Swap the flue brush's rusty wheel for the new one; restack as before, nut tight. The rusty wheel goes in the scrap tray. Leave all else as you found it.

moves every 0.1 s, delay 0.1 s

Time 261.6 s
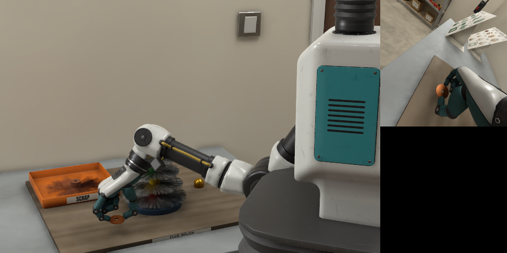C517 R459659586500600500405500468018t517523607i517568608m506544567r490541560l478541554e548622556

R513455529500509500500t500510496i502489495m500501498r500501498l500500498
R515456533500510500500
R516457534500510500500
R516458535500510500500m500500498r500501499
R516458536500511499500
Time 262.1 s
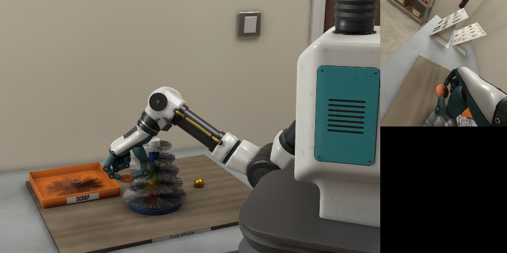C517 R465637601499600500401499483018t517523607i518568608m506545564r490542557l478541551e552618570

R516460536500511500500
R517463537500512500500
R517469538500512500500
R516477537500511500500
R515485533500510500500
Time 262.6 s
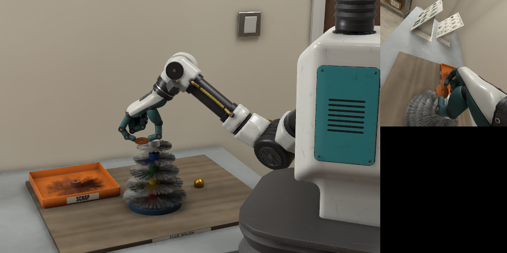C517 R474619620500600500400500503018t517523607i518568608m506545562r490543556l478541551e558609587

R513489529500509500500
R511494523501507500500
R508500517501505500500
R506504510501504500500
R503507505
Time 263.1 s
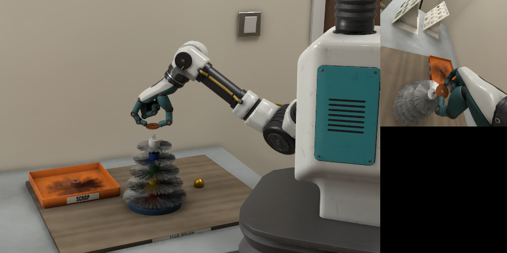C517 R479615634500600500401500517018t517523607i518568608m506545562r490543556l478541551e564603595

R502506501
R501503499500500500500
hold
hold
R500498491
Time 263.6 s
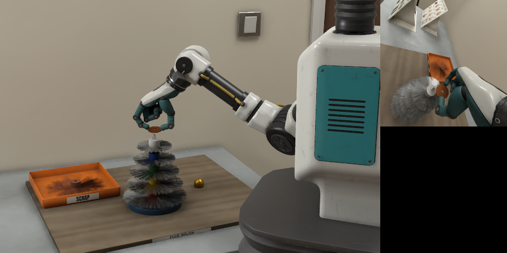C517 R480618636500600500402500519018t517523607i518568608m506545562r490543556l478541551e566604595

R500498485
R500499484
R500499487
R500500492
R500500496
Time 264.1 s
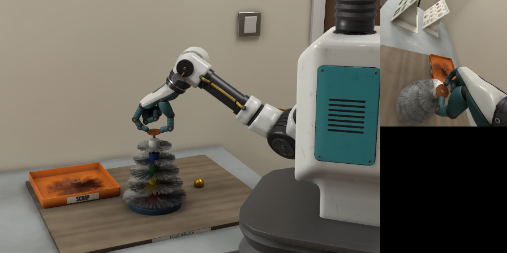C517 R480618631500600500402500519018t517523607i518568608m506545562r490543556l478541551e566606593

R500501499
R501502499
R501502499
R501501498
R500500499
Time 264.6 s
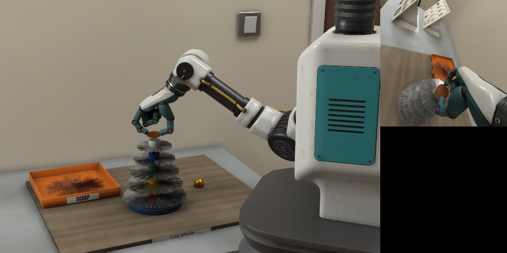C517 R480620630500600500402500519018t517523607i518568608m506545562r490543556l478541551e566607592

hold
hold
R501498498
hold
hold
hold
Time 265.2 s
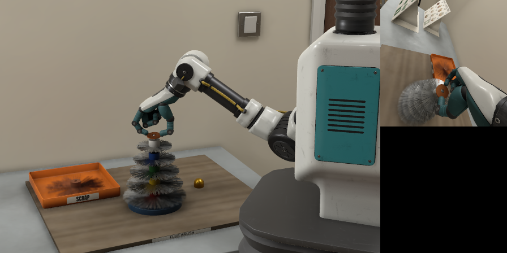C517 R480620630500600500402500519018t517523607i518568608m506545562r490543556l478541551e567607592

R500501499
R500504499
R501505499
R501503499
hold
R500499498
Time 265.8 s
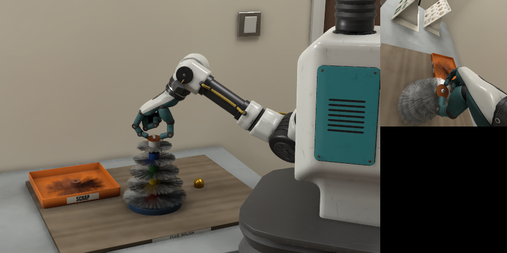C517 R480623630500600500402500519018t517523607i518568608m506545562r490543556l478541551e567608591

hold
hold
hold
R501498499t500505498i501494498
R501497499t500501500i500499500
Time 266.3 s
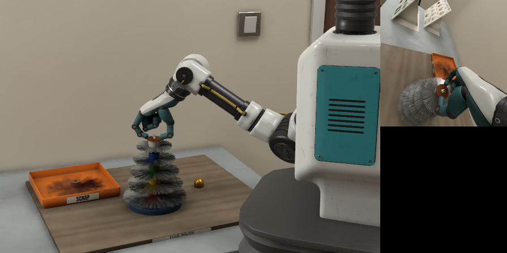C517 R480623630500600500402500519018t517523607i518568608m506545562r490543556l478541551e567608591

Rt500498500i500502500
R500495499t499495501i499505500
R500488499t499492500i499510499m500499503r500499502l500500501
R500481499t499495499i499508499m500499507l500499504
R501475498m500498507r500497504l500499503
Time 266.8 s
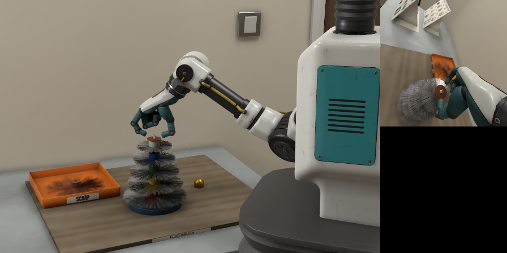C517 R480620630500600500402500519028t516517608i517576608m506544564r490542558l478541552e567607592

R501473498m500500506r500497504l501499505
R501477499m500500505r500498504l501499504
R500484499l501499504
R500491499r500500502l500500502
Rr500500502
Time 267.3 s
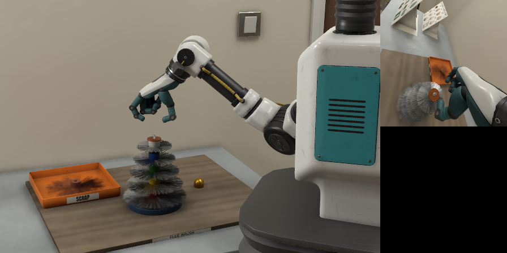C517 R480610630500600500402500519030t516516607i516578607m506543573r490539563l479539558e564603594

R501498498l500500501
Rr500501502
Rm500501501
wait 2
Rt501498504i500503506m500500504
Rt503491512i501512514m499504522
Rt500482516i502521516m499527543
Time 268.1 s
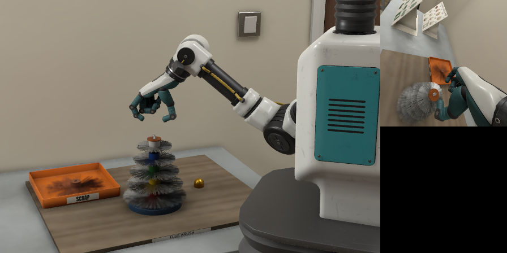C517 R480610630500600500402500519033t517515610i516581612m506544578r490540566l478539560e564603595

Rt497477511i504522509m500552543
Rt499483504i506510503m501554525
Rt499490500i505504500m501533506
Ri503501500m501515500
hold
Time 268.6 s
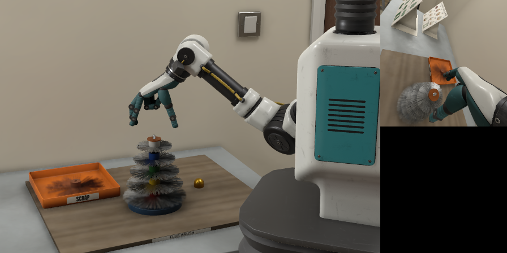C517 R480610630500600500402500519096t516488623i523605625m506602626r490540566l478539560e564603595

R500499500t499508502i500495501m500494500
R500503506500498500500t499515502i500488501m500489500
R501509515500496500500t500514501i500487500m500489499
R501517527500493500500i500490500m500489500
R502525535500491500500i500489500m500488500
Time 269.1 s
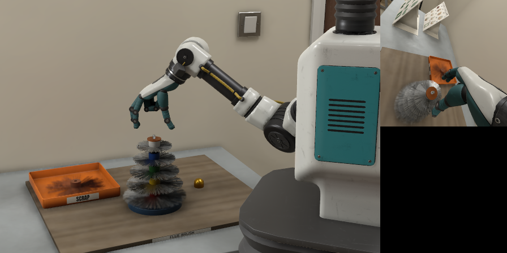C517 R480613634500600500401500516076t515501625i523592625m506593625r490540566l478539560e564602595

R507531537500489500500i500488500m500488500
R514534534500488500500t500502498i500489500m500489500
R523536529501487501500t500508499i500495500m500495500
R529536523501487501500t500511500i500497500m500497500
R534536517501488500500t500501500i500498500m500498500
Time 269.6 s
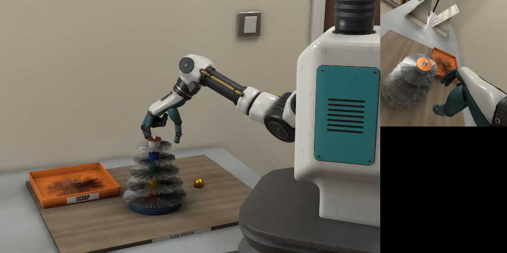C517 R486631652500600500400500495053t515510624i523578626m506578625r490540566l478539560e565597600

R537536513500488500500t500505500i500495499m500495499r500500499l501500499
R539535511500488500500t500502500i500499500m500499500r499500500l501500500
R538534510500488500500t500509499i500497499m500497499r500500499l500500499
R534532508501489500500t500503500i500502500m500502500r500500501l500500501
R528529506501491500500
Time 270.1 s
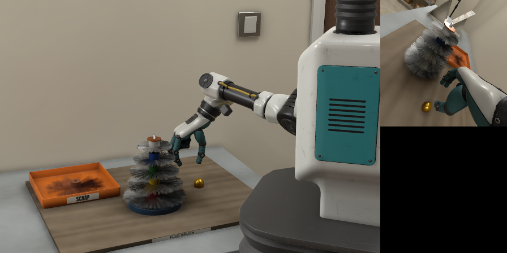C517 R505649659500600499403500474041t515518624i523573625m506574625r490540565l479539559e573595603

R518522503500494500500
R508515500500497500500
R502507498
hold
Rl500500499
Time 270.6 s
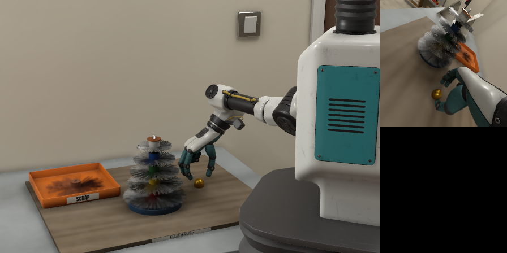C517 R511659661500600500405500467044t515517624i523576625m506576625r490540566l479539560e570594603

hold
R501498498
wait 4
R501497498
hold
hold
hold
R502505498t500505500i500496500m500496500
R502512498
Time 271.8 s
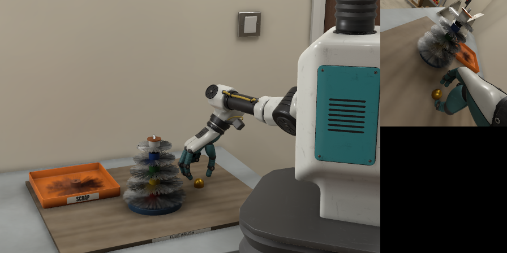C517 R511659661500600500405500467044t515517624i523576625m506576625r490540566l479539559e570594603

R501514498t500505500i500496500m500496500
R501511499t500504500i500496500m500496500
R500505498t500504500i500496500m500496500
Rt500504500i500496500m500496500
Rt500504500i500496500m500496500
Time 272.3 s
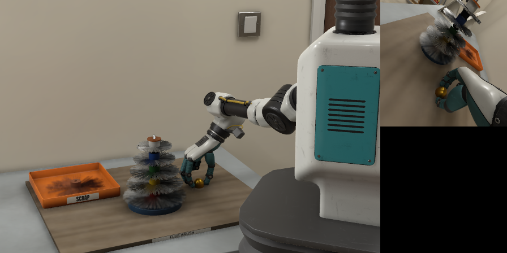C517 R511665661500600500405500467029t515525624i523569625m506569625r490540566l479539559e564593602

Rt499504500i500496500m500496500
Rt499499500i500499500m500496500
Rt500501500m500501500
Rt501509498i500497499m500498499r500500499
Rt502518495i499493498m500495498r500500497l500500497
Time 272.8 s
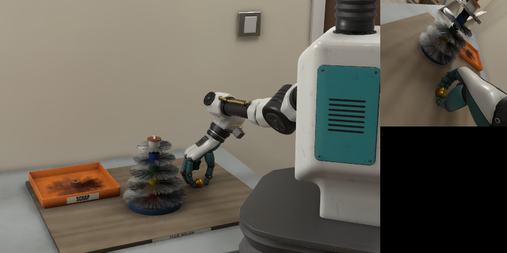C517 R511665661500600500405500467026t515526625i523566625m506566625r490540566l479539559e564593602

Rt502521493i499491497m500491496l501500497
Rt502519494i499490497r500500497
R502497497m500491497r500500497l501501498
Ri499489497r500500497l501501498
R502496497t501512497i499492498m499494498r500500497l500500498
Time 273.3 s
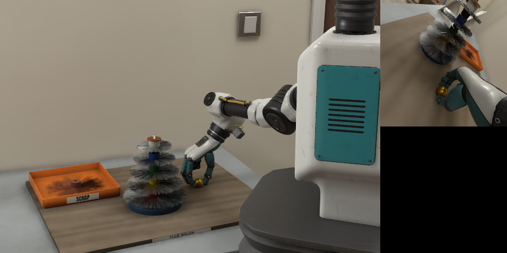C517 R511665661500600500405500467021t516530624i524566625m507565625r490540562l479540556e564593602

R501496497r500500497l500500498
Rl500500498
R501497497m500494498r500501497l500501498
hold
R501491498
R501479498r499501499l500501499
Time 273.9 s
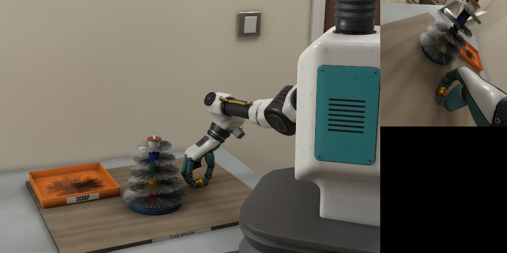C517 R511665661500600500405500467022t515529624i524566625m506565625r490541557l479541552e565594602

R501464497
R500452495500499500500
R498444494500498500500t501515496m500493498r500502499
R494442493500497500500t501517495i498491498
R490443490500496500500t502519494i498490497m500492497
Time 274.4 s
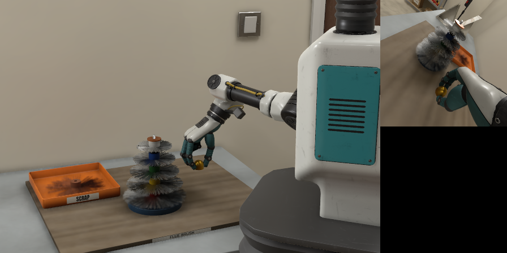C517 R511648660500600500406500466022t515529624i524566625m506565625r490542556l478542551e576593605

R486444486499494500500
R480448482499491500500
R474454477500489500500
R467461472500486500500
R463467468500484500500
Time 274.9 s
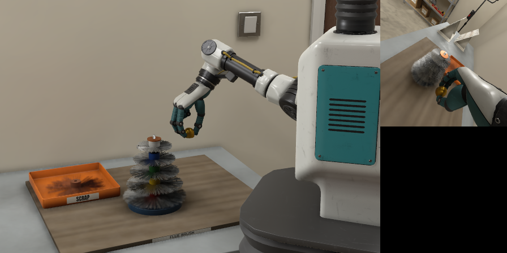C517 R502622653500600500411500455021t515529624i523566625m506565625r490543556l478542551e573588607

R460474466500483500500
R460481465500483500500
R463486467500483500500
R469490472500486500500
R479497480500490500500
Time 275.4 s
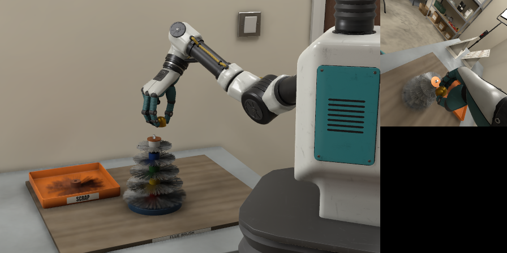C517 R483611637500600500427500431021t515529624i523566625m506565625r490543556l478542551e549586600

R489505489500495500500
R496507495
R500503498500499501500
R501500498
hold
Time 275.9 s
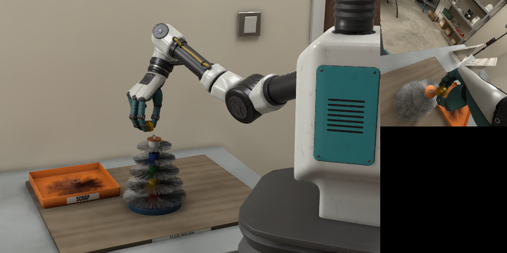C517 R476613632500600500434500424021t515529624i523566625m506565625r490543556l478542551e541585597

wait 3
R501498499
hold
R500498499
hold
hold
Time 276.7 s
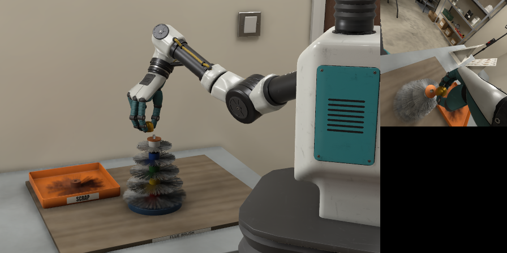C517 R476613632500600500435500424021t515529624i523566625m506565625r490543556l478542551e541585597

hold
R507498495
R512499492
R514499492
R511499494
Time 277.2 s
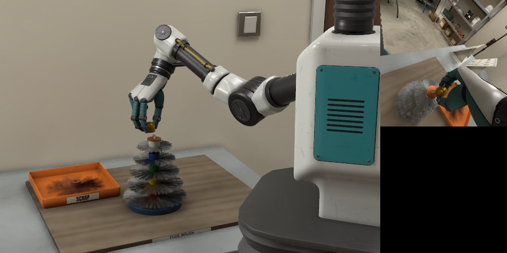C517 R478613631500600500435500424021t515529624i523566625m506565625r490543556l478542551e544587597

R506499495
R502500497
R500501498
R500502499
R501502499
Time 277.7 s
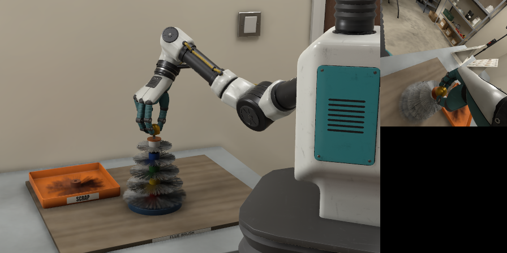C517 R481614630500600500435500424021t515529624i523566625m506565625r490543556l478542551e548590598

R502501498
hold
hold
R501498499
hold
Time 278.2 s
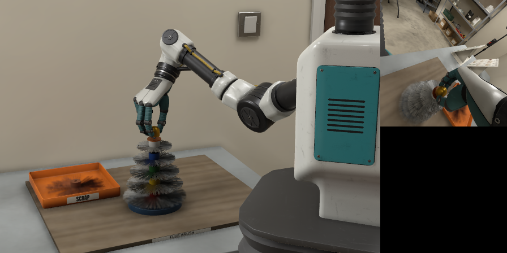C517 R481616630500600500435500424021t515529624i523566625m506565625r490543556l478542551e548590598

hold
R501499498
hold
hold
R501499498
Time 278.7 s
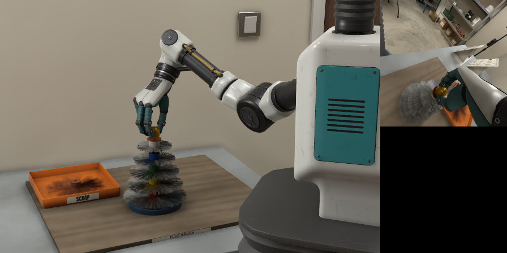C517 R480616630500600500435500424021t515529624i523566625m506565625r490543556l478542551e548590597

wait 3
R502499498
hold
hold
R502499499500521499500
R502499499500542499500
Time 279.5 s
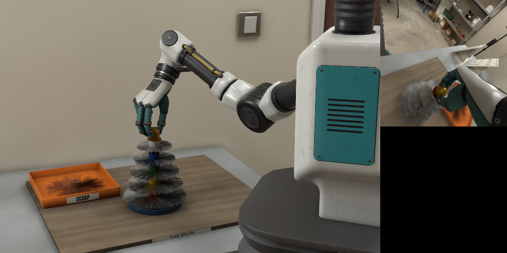C517 R480616630500600500433500426021t515529624i523566625m506565625r490543556l478542551e548591597

R503499498500555500500
R502499498500556501500
R501499498500557500500m499490496
R501499497500557500500
R500499498501557500500
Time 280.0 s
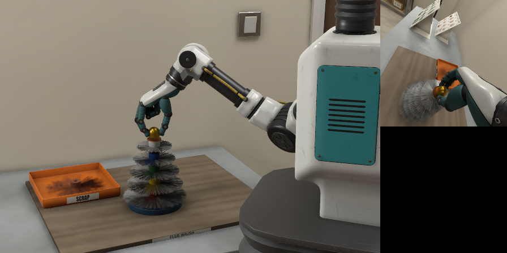C517 R481616630501600499400501509021t515530624i524566625m506565625r490543556l478542551e566603596

R500499498501556500500
R501498498501556500500
R501498498500557500500
R500499498500558499500
R500498498500558499500
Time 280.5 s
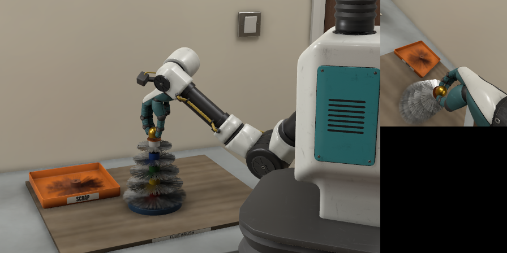C517 R481616629499600499451500587021t516529624i523566625m505564624r490543556l478542551e552614577

R500498498501557499500
R500498499501556499500
R500498499501539499500m500492497
R501498499501518499500
hold
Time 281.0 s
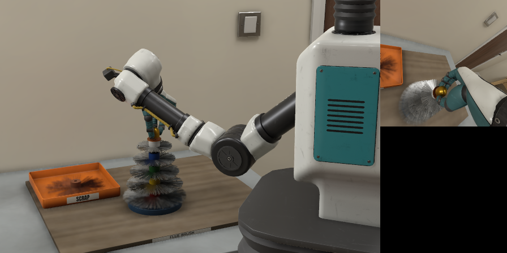C517 R480617629500600500532500595021t515529624i523566625m505564624r490543556l478542551e532607566

hold
R501497500500498500500t502516496i499491498m500493498
R501497500500496500500t501507498i500496499m500497499
R501497500500491500500t500499500i500501500m500501500
R501498500500483500500t500498500i500503500m500503500
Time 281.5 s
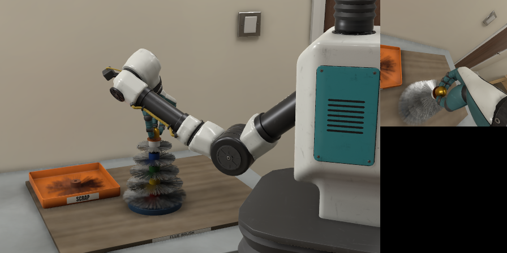C517 R481616629500600500531500595022t516528624i524566625m506564625r490543556l478542551e531606566

R500498500500469500500t499498500i500504500m500504500
R501498499500456500500i500502500
R501498499500448500500i500499500
R501498498500445500500
R500498498500445500500i500499500
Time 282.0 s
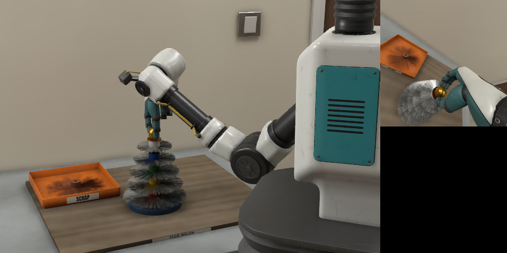C517 R481616630501600500466500594029t516524625i524568625m506568625r490543556l478542551e543613570

R500498498500445501500t500499500r500499501l500500501
R500498498499446501500i500501500m500501500r500498504l500499504
R500498497499446501500
R500497497499446500500i500501500r500499504l501499503
R501497498499446500500i500501500m501501500r500499504l501498503
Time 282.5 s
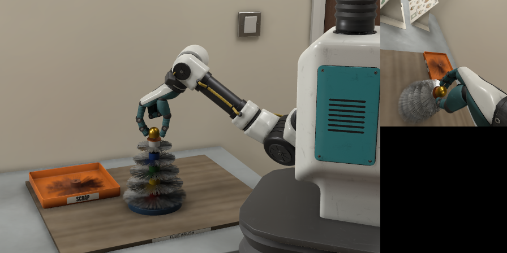C517 R481617630501600501404501528030t515524624i524568625m506569625r490541560l478541555e564608589

R500497499499446501500r500499504
R500498499499446501500r500500502l500500502
R500498499499446501500i500501501r500500502l500500502
R500497498499449501500r500500502
R500497497499466501500
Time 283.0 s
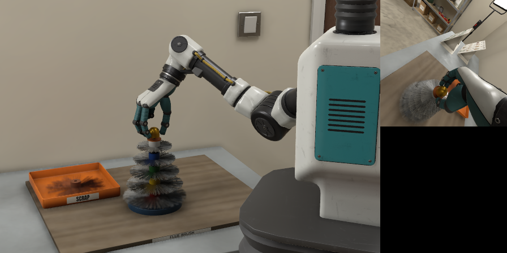C517 R481617630500600500420500440031t515524624i524570625m507570625r490540564l478539558e557596598

Rr500500501l501500501
Rr500500501
R502497499501500500500
hold
hold
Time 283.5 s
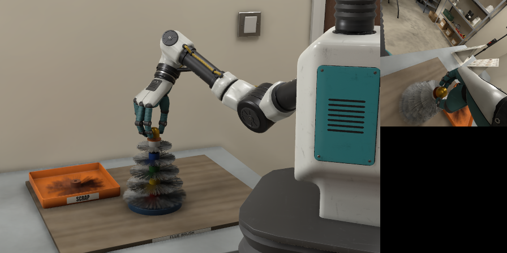C517 R481616629500600500435500424031t515524624i524570626m507570625r490540566l479539560e548591597

hold
hold
R501499499
hold
hold
hold
